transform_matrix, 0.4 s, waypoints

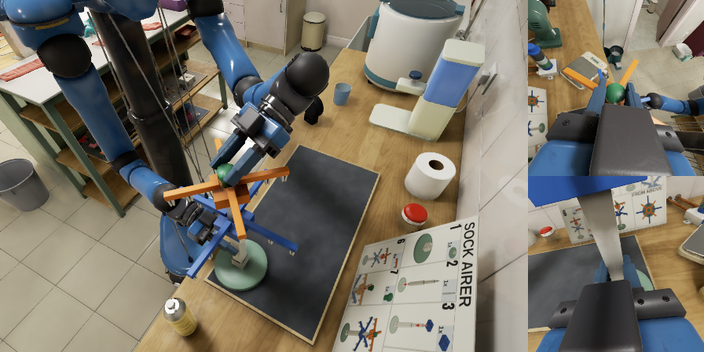R 640 -144 1143, 92 29 -28, 30 -95 0, 26. L 644 -145 1437, -5 -85 -53, -100 7 0, 35. Base. Camera 947 -328 1832, -48 44 -76, 68 73 0
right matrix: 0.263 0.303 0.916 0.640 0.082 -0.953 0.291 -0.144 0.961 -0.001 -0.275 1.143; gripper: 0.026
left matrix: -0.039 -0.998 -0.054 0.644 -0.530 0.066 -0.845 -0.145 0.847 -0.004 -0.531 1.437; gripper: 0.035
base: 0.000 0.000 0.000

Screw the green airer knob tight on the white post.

right matrix: 0.248 0.305 0.919 0.640 0.077 -0.952 0.295 -0.144 0.966 -0.003 -0.260 1.143; gripper: 0.014
left matrix: -0.209 -0.922 -0.327 0.643 -0.487 0.388 -0.783 -0.146 0.848 -0.004 -0.530 1.436; gripper: 0.029
